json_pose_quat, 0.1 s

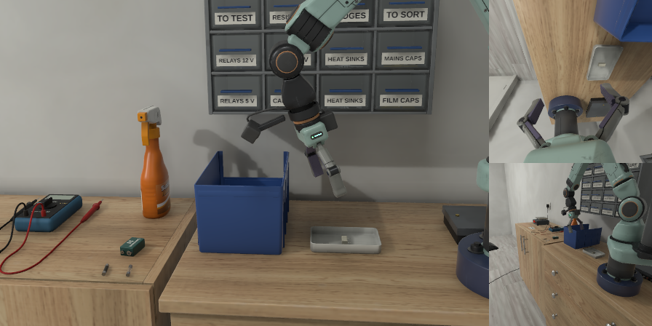R 199 -200 147, -29 16 -94, -47 -88 0, 92. Camera 783 348 403, -59 -76 -27, -79 62 -2
{"arm": {"position": [0.199, -0.200, 0.147], "rotation": [0.042, -0.957, 0.237, 0.162], "gripper": 0.092}}

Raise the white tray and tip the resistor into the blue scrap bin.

{"arm": {"position": [0.141, -0.228, 0.110], "rotation": [0.065, -0.931, 0.296, 0.205]}}
